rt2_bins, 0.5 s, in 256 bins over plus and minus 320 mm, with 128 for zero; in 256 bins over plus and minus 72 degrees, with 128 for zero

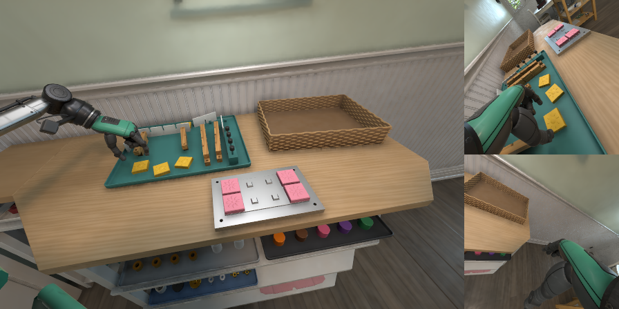R 444 -358 293, 0 0 -100, 100 0 0, 96, tips 15 -12 123, 21 106 124, 4 106 125, -13 107 122, -28 104 102. L 433 510 66, 2 -1 -100, -59 80 -2, 37, tips 15 -11 124, 15 -83 126, 6 -44 74, -10 -40 66, -22 -39 60. Base. Head 23 29. Camera 167 36 389, 70 34 -63, 38 -92 -7

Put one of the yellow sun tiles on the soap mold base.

0 128 128 128 128 128 128 0 128 128 128 128 128 128 128 128 128 128 128 128 128 128 128 128 128 128 128 128 128 156 128 128 128 128 128 128 128 128 128 128 128 128 128 128 128 128 128 128 128 128
